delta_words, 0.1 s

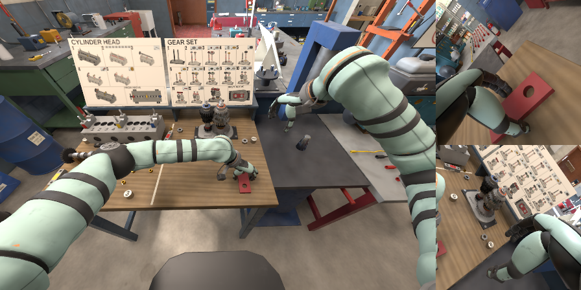R 188 287 349, 0 100 0, -36 0 93, 57, tips 12 5 104, 17 74 106, 3 74 105. L 107 535 292, 1 100 0, -100 1 -2, 55, tips 12 -5 105, 17 -73 106, 3 -73 105. Base. Head -1 41. Camera 548, 0 75 66, 100 0 0

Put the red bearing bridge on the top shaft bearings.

R right 0 open 1t500500500i500500500m500500500 L up 23 near 2 open 1t500500500i500500500m500500500 B500500500
